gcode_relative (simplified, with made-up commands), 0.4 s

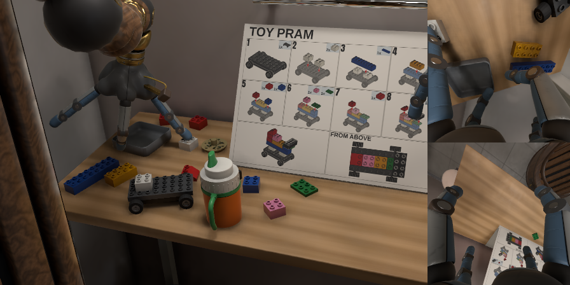R 603 -336 220, 0 0 -100, 0 100 0, 195, tips 0 -110 179, 109 0 179, 0 109 179, -109 0 179. L 515 409 53, -18 19 -97, -72 -69 -1, 45, tips 0 32 178, 146 -1 158, 0 -32 179, -146 0 157. Base. Camera -314 -594 716, 66 58 -48, 62 -78 -10

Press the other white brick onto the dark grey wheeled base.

T2 G91 G1 X-37.9 Y-8.0 Z0.3 A0.0 B0.0 C0.0 S45.1
T2 M100 (index) -1.8 0.4 1.7
